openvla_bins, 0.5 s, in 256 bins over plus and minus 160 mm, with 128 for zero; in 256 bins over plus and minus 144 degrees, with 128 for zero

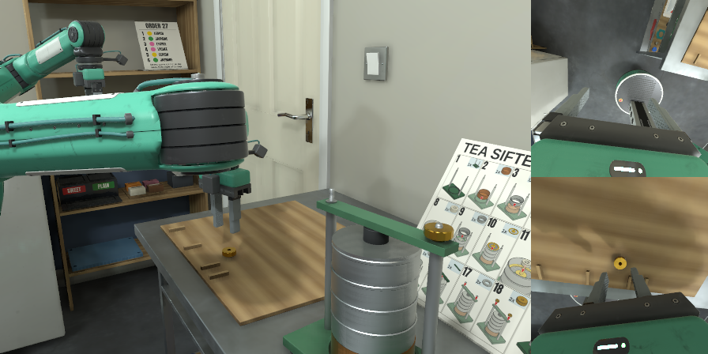R -82 98 936, 3 96 26, 72 17 -68, 42. L -472 -177 1243, 2 97 26, 51 22 -83, 110. Base. Camera 419, -2 -97 -26

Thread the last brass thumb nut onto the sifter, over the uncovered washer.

128 135 131 128 128 128 98 128 128 128 128 128 128 255 128 128 128
